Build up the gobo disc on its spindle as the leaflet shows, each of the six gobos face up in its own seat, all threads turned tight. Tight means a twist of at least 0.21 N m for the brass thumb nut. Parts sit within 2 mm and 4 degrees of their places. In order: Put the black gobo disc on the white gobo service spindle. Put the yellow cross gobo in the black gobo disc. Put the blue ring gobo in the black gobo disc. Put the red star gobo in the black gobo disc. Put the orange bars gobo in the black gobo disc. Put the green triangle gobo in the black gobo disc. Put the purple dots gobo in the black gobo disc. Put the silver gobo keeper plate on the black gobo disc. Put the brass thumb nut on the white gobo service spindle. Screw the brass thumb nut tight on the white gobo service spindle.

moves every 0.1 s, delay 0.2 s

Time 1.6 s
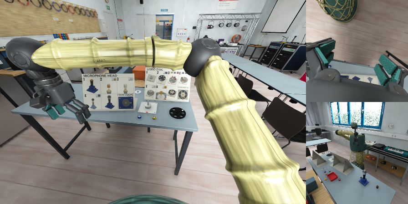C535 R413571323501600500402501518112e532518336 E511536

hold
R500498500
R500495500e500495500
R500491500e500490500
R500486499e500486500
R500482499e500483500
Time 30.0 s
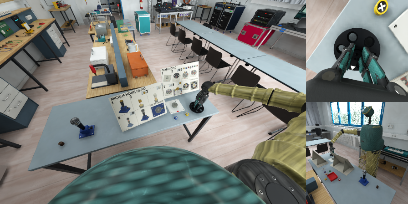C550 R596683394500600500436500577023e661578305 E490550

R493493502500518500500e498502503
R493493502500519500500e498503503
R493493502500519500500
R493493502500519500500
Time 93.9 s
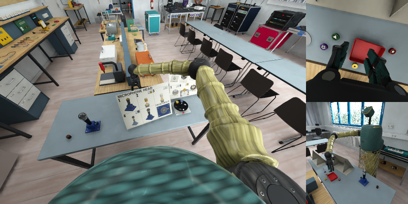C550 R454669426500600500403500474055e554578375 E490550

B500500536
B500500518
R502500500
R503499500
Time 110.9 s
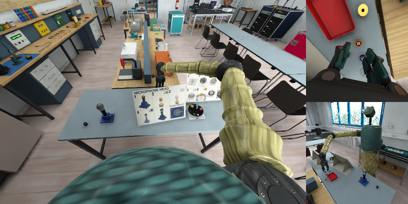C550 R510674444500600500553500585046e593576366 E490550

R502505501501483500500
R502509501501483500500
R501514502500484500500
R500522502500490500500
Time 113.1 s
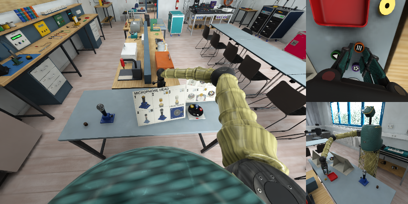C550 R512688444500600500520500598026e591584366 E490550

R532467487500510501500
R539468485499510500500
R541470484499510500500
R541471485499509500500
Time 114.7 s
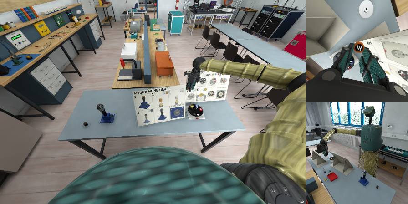C550 R579650408500600501580500560026e654566317 E490550

R519518452499519500500
R519520452499519500500
R518520455499518500500
R516521458499518500500
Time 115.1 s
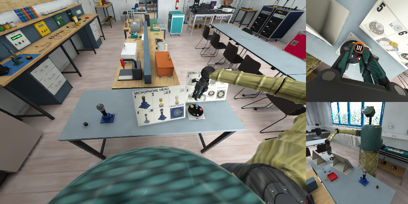C550 R587657390500600501592500539026e665571299 E490550

R513521464500516500500
R511520472500514500500
R508518481499512500500
R504516488499510500500
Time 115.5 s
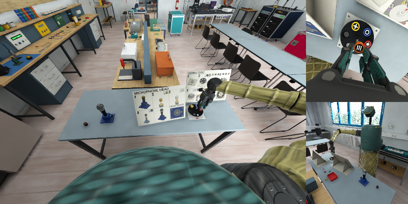C550 R594666374500600501599500514026e670574286 E490550

R502515493500508500500
R501513497500506500500
R500510499500504500500
R499509500
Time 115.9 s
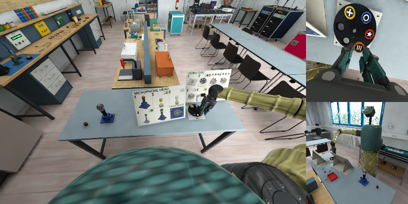C550 R596673369500600500600500500026e671575284 E490550

R499506500
hold
R499500499
hold
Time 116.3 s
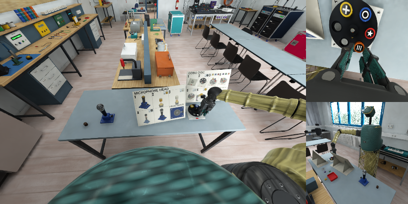C550 R596677369500600500600500498026e670575285 E490550

hold
hold
R499503499500501500500
R499507499500503500500
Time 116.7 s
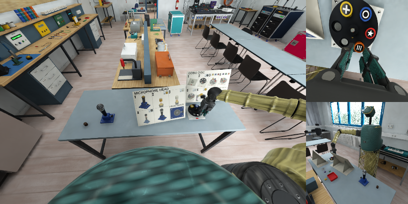C550 R596677369500600500600500498026e670575285 E490550

R499508500
R499506500
R499505500
R499504500
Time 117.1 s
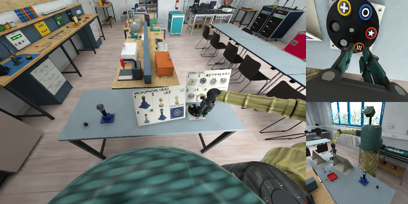C550 R596680369500600500600500495026e670575286 E490550

R499503499
hold
R499501499500500500500
hold
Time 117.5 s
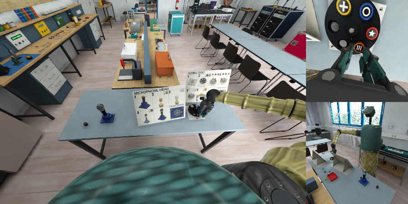C550 R596681369500600500600500495026e670576287 E490550

hold
R499500499499500500510
R499500499499500500507
R499500500500500500500
hold
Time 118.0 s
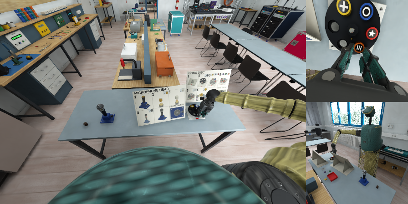C550 R595681368500600500600500495035e670576287 E490550

R499494500
R499485500
R497474505499500500510
R494464513
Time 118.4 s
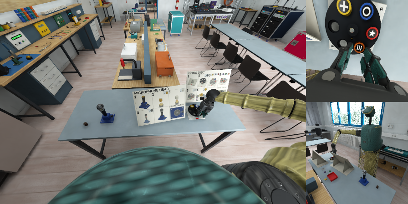C550 R595680369500600500600500495034e670575286 E490550

R490460523499500500516
R486461530498500500500
R484462536e488493532
R484464539498501500500
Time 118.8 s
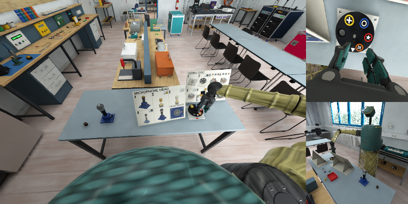C550 R592665376499600499600501495051e668572291 E490550

R484466539
R484466540499501500500
R483468540
R482469542499500499500
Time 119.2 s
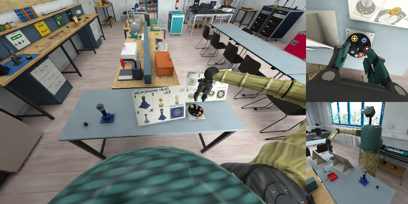C550 R585648394499600496600501494051e661568306 E490550

R479474542498500499500
R474479542498500500500
R467489537499499500500e469493539
R461500530499497500500e467499539
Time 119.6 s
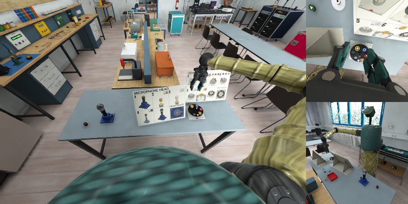C550 R578637410499600493600500493051e650561323 E490550

R457512520499495500500
R454521512499494500500
R454527505499494500500
R454530501499494500500
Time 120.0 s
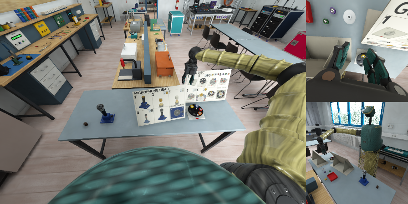C550 R561639422500600490600500499051e636562338 E490550

R455532501500493500500
R456534501500493500500e471515523
R457534502499493500500e470517522
R458534504499493500500
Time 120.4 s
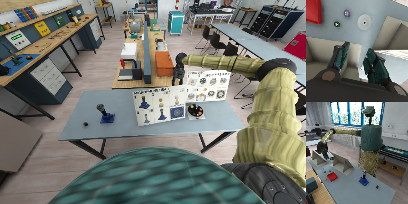C550 R541652424501599489600500509051e622566350 E490550

R460533505500493500500
R463532504500493500500
R470525503500494500500
R479518502500496500500
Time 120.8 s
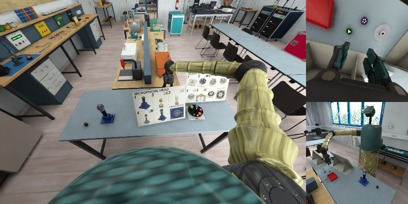C550 R524668426503599487598500519051e607574359 E490550

R489510501
R495505499
R498500500
hold
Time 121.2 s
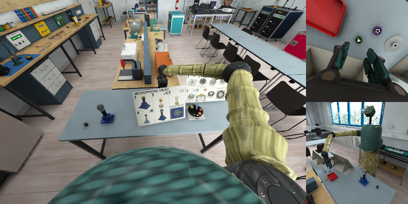C550 R516675427504599486597500524051e601577362 E490550

hold
R501500499
hold
hold
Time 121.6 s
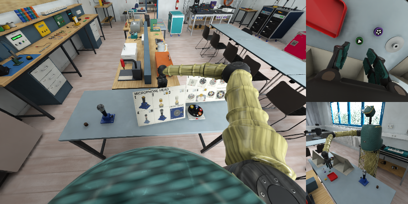C550 R515675426503599487597500524051e601577362 E490550

hold
R500508499500500500493
R501517499500500500489
R501526499
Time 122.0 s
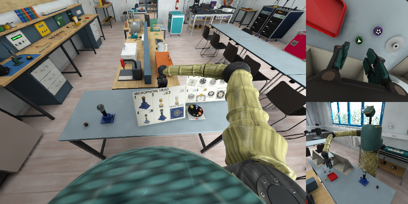C550 R516676426503599487597500524050e601577362 E490550

R500530499
R500526499
R500516500
R500508499
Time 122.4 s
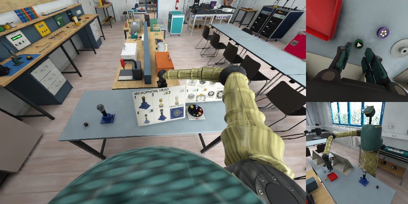C550 R516688426503599486597500524040e599583363 E490550

hold
hold
hold
R499499500500500500460
hold
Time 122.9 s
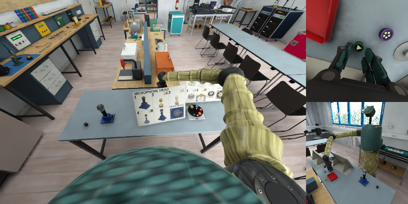C550 R516690426503599487597500524040e599584363 E490550

hold
hold
R501495499
R501486499500502500500
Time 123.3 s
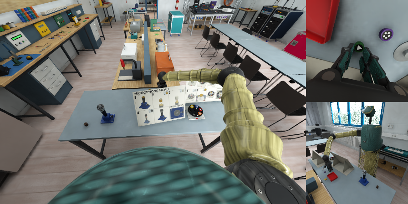C550 R516690426503599487597500524026e599584363 E490550

R508476499500505500500
R520468499500509500500
R532465499500511500500e532485485
R538467498499511500500
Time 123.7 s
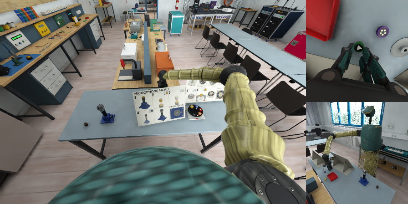C550 R521680426502599487599500516026e605578361 E490550

R541468498499511500500
R542467499499510500500
R543468498499510500500
R544468498500511500500
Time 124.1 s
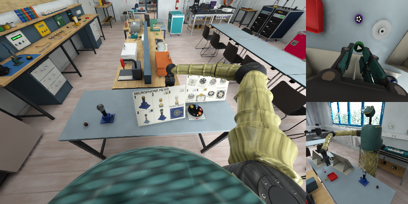C550 R535668425500599487600500502026e619571352 E490550

R544471496500511500500
R546475494500512499500
R546481487499512499500e533496470
R545487479499512500500e535500466
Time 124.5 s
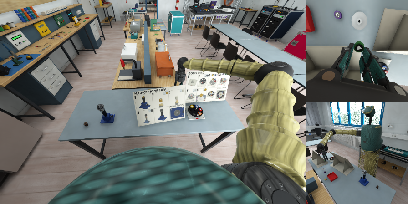C550 R555655424497599487599501485026e633566341 E490550

R539497471500512500500e535502463
R530505462500510500500
R519511455499507500500
R511516452499506500500
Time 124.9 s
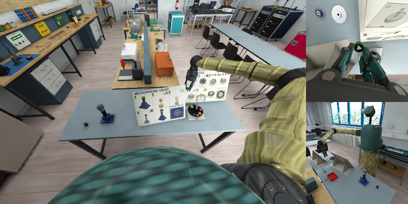C550 R574652411495599488594501466026e648566325 E490550

R507519451499505500500
R506520450499504500500
R506520452499503500500
R506520455499503500500
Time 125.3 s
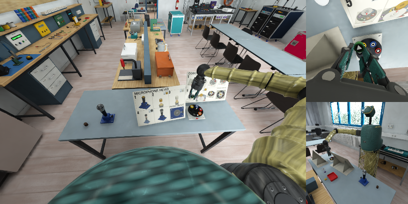C550 R579658393494599488591500460026e659569310 E490550

R505518461499503500500
R505517469500503500500
R504515479500503500500
R503514485499503500500
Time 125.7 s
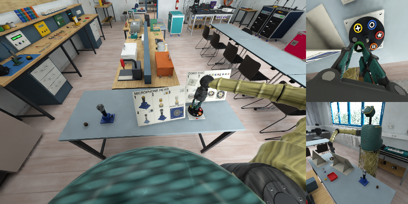C550 R581667375494599488590500455026e665572299 E490550

R501513491500502500500
R500512496500502500500
R500511498
R500509499
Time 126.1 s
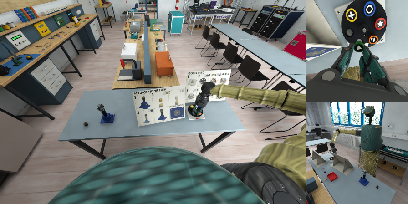C550 R582673369493599488588500452026e666573297 E490550

R499506499
hold
R499500500
hold
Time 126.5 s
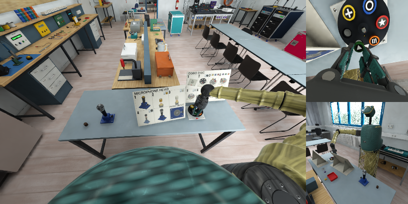C550 R583677369493599488587500451026e666574297 E490550

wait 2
R499503500
R499507501500501500500
R499507501
R499506500
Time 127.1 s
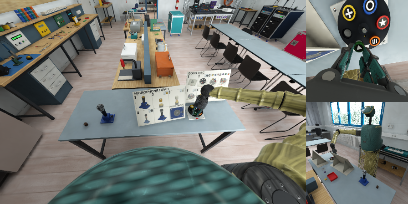C550 R582678369493599488587500451026e665574298 E490550

R499505500e500504499
R500504500
hold
hold
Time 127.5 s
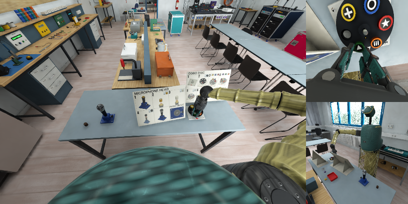C550 R582681369493599488587500451026e665576299 E490550

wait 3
R499500499500500500510
R499500499500500500506
hold
hold
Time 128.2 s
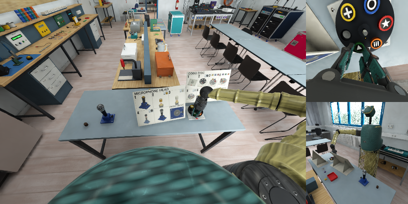C550 R582681369493599488587500451034e665576299 E490550

R499495500
R499486501500499500500
R499476508499497500511
R497470519498495501500
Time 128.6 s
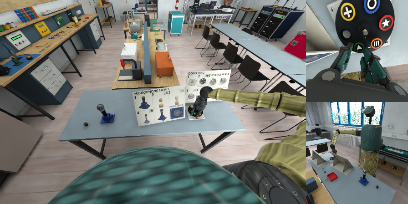C550 R582680369493599488587500451033e665575298 E490550

R495469532497494501514
R495470542497493501500
R495471546497493501500
R496473546498494501500
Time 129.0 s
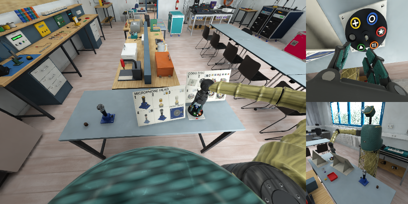C550 R581667379493598484591500458050e661571306 E490550

R496473547498494500500e479493533
R494473547498493500500e476494535
R489475546498491500500e473491536
R483476545498489501500e469490538
